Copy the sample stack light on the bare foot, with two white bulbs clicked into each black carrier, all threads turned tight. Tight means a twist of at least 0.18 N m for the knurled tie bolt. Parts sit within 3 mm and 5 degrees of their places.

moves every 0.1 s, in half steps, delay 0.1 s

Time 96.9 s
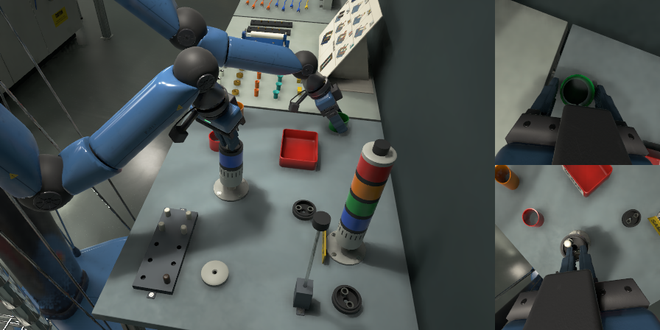C544 R494634404523593530579500439011e417617356 L575669472559581500500500400068e466594461

R501520502
hold
R501512502
R500500500
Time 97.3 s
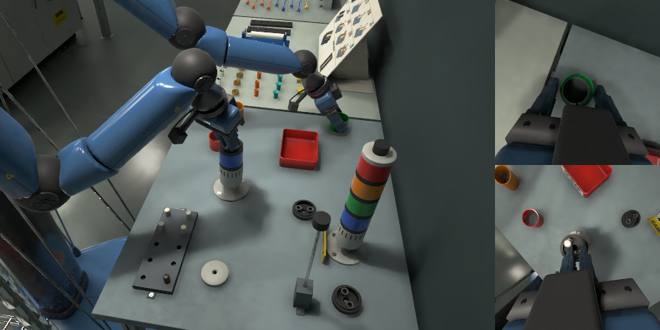C544 R494634404524592530579499439011e416617356 L574668472559581500500500400068e466594461

R500494500
hold
hold
hold
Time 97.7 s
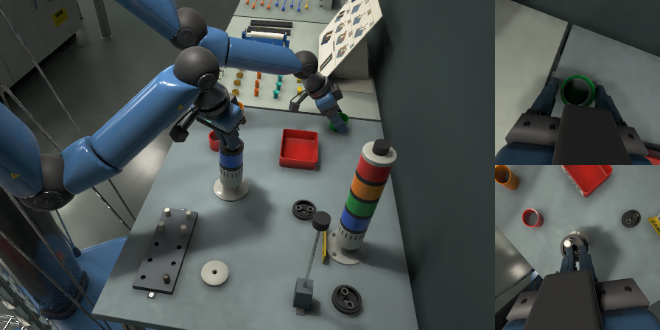C544 R494633404523593529579500439011e417617357 L575669472559581500500500400068e466594462

hold
hold
R500502500
R500506500
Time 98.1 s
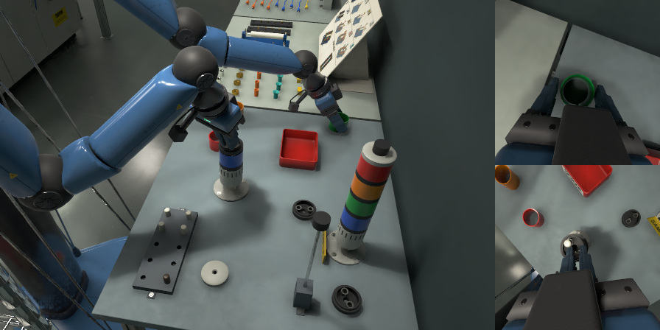C544 R494633404523593530579500439011e417616357 L575668472559581500500500400068e466594461

hold
hold
hold
hold
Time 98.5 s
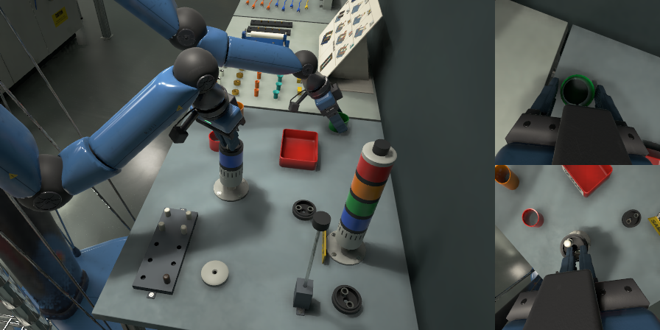C544 R494634404523593530579500439011e417617356 L575668472559581500500500400068e466594461

R500500500500500500517 L500500500500502500482
hold
hold
hold
hold
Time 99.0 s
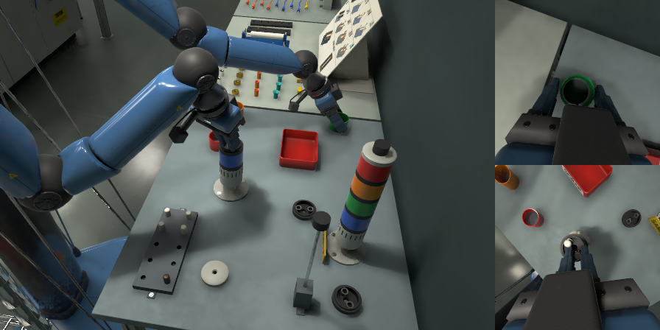C544 R494634404523593530579500439023e417617356 L575669472559581499499500400058e466594462

hold
R498490501 L500494500
R498470501 L498482499500500500494
R505460488500498500500 L488470489
